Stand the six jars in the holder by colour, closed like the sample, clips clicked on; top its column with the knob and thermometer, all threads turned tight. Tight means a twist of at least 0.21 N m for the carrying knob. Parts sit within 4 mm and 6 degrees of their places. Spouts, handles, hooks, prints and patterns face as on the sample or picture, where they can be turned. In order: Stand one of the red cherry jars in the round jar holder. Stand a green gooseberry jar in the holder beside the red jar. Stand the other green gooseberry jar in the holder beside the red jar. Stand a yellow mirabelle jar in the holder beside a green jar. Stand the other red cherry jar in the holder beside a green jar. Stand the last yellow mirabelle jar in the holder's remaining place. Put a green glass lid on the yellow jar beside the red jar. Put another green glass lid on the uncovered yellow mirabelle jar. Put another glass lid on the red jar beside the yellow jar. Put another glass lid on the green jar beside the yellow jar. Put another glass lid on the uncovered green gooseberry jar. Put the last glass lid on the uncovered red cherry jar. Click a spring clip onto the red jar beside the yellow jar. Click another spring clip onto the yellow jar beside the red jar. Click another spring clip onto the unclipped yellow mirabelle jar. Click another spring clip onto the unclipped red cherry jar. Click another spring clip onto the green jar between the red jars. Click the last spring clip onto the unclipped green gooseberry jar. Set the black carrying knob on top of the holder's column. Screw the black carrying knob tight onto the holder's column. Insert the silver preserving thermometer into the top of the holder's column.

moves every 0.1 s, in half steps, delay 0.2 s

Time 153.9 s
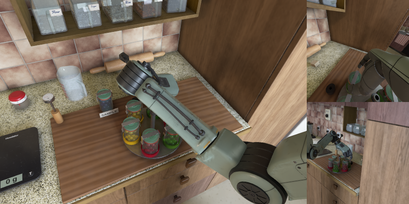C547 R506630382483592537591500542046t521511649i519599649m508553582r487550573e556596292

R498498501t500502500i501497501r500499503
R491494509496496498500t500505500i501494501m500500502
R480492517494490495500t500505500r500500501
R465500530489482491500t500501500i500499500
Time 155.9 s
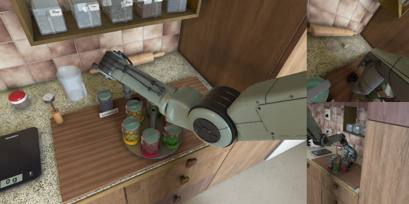C547 R486648398500600500561500579035t520519648i520593650m508552590r487549580e535578314

R499532498499500498500t500507500i500493500
R499534498t500510500i500490500
R500524500t500511500i501490500
R500514500t500509500i501489500
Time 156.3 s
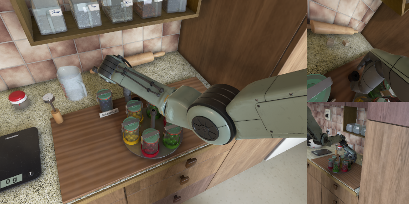C547 R486652398500600500561500579028t520524648i520589650m508552590r487549580e534577315

Rt500509500i500495500
Rt500501499i500496499m500500499r500500499
Rt501510497i502487496m500500497r500500497
R500502500t502519494i504477493m500499496r500500496
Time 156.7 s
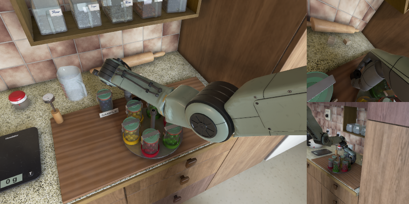C547 R486655398500600500561500579016t520532649i520582651m508552590r487549580e533576316

Rt502523493i504477492m500500496r500500496
Rt502524493i503476492m500500496r500500496
R500496500m500500496r500500497
R500480500m500500496r500500497
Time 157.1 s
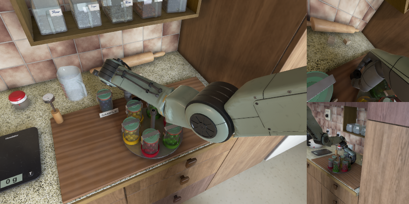C547 R486655398500600500561500579015t520532648i521579650m508552585r487549575e533576315

R500462500500498500500t502524493m500500496r500501497
R502444496500492500500
R504430492500486500500i504477493m500500496r500501497
R508426487500480500500
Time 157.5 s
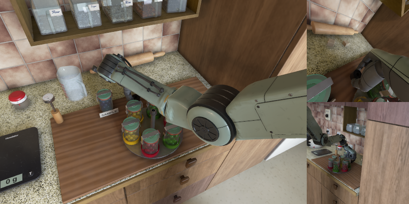C547 R486649398500600500560500580015t520532648i520579649m508552580r487549571e534578314

R512430479500476500500m500501497r500501498
R515436469500474500500
R518442460499474498500m500501499r500502499
R524448448499472498500
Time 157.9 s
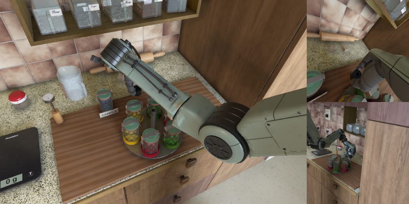C547 R488633394500600500547500589015t520532648i521579650m508553576r487550569e541584309

R530454439500470500500
R536462427500468500500
R540468419499466498500
R542476418499468498500
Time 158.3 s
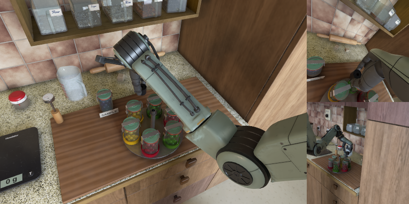C547 R494622382499600501526500596015t520532648i521579650m508554576r487552568e550592300

R538484423499470498500
R527496441497476500500
R516508464497484500500
R508510484
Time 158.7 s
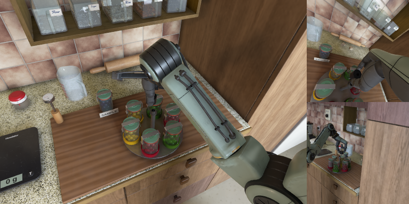C547 R502617365500600501503499600015t520532648i521579650m508554576r487552568e564599287

R504506495500498500500
R500500500500498500500
hold
hold
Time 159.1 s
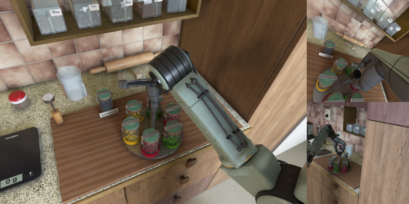C547 R504619362500600501498499600015t520532648i521579650m508554576r487552568e568600283

hold
R501508504492500499500
R499516508484500499500
R498518511484500499500
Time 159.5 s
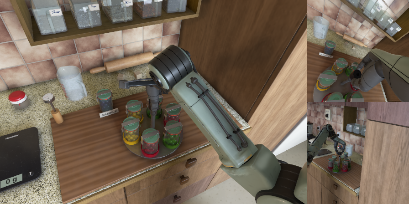C547 R504619362500600499497501600015t520532648i521579650m508554576r487552568e568600283

R500518510487500499500
R501514504491500501500
R500508500
R501504494
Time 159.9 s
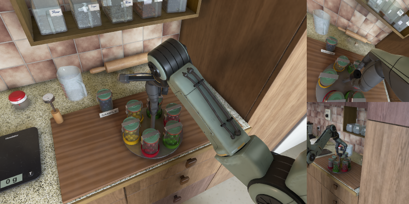C547 R504623363501599489497512599015t520532648i521579650m508554576r487552568e566599287

R500502493502500499500
R500502493507500500500
R500500493512500499500
R501502492514500499500
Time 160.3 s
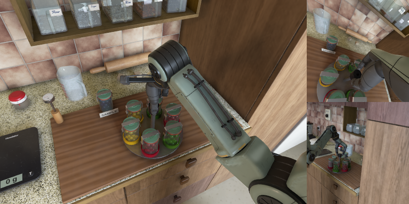C547 R504624362501599489498511599015t520532648i521579650m508554576r487552568e566599287

R500502493516502501500
R500502497510516500500
R500500500503530500500
R501494502500532500500
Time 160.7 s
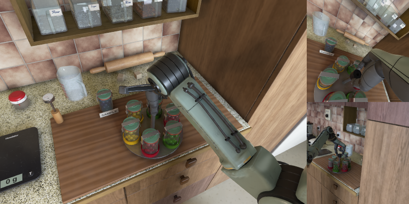C547 R504624362500600499500501600015t520532648i521580650m508554576r487552568e569601282

R501488502500526500500
R500488500500516500500
hold
hold
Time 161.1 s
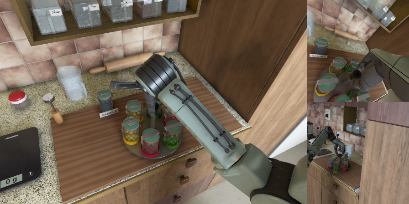C547 R504624362500600500521500598016t520532648i521579650m508554576r487552568e566600284

R501496502500502500500t503522494i503478493
R501500502500506500500t502519495i502481494
R502500499501512502500t503517496i502483495
R500500500500520500500t502515496i502485496
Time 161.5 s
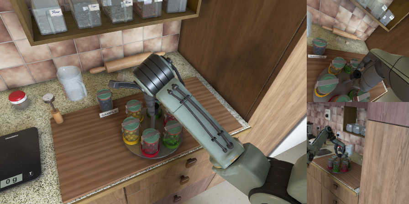C547 R504624362500600500523500597016t520532648i521579650m508554576r487552568e565600284

R500500500500542500500i502486496
R500500500500560500500t502514497i502487497
R500500500499544498500t501513497
Ri501488497
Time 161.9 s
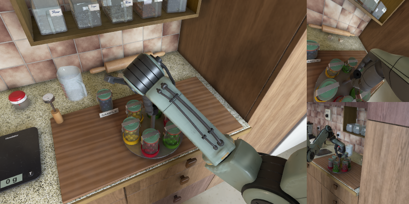C547 R504624362499600500546500589016t520531648i520579650m508554576r487552568e561598286

hold
R502500499500500500500i502488497
hold
Rt501509498i501491498
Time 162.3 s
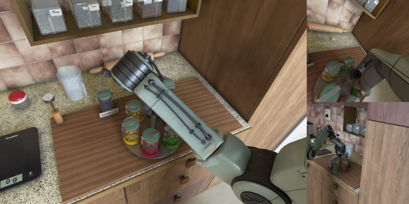C547 R504624362500600500557500582016t520531648i520580650m508554576r487552568e556597289

R500500500500496500500t500503499i500497499
R500500500500492500500t500499500i499500500
R502500499500488500500i500501500
R500500500500478500500t500499500
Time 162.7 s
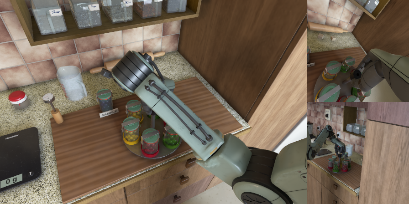C547 R504624362500600500555500583017t520531648i520580650m508554576r487552568e557597289

R499500498500452500500i500501500
R500502497500428500500t500497500i500503500
R503500498500420500500t500496500i500506499m500499504r500498503
R503498498501422502500m500498508r500499506
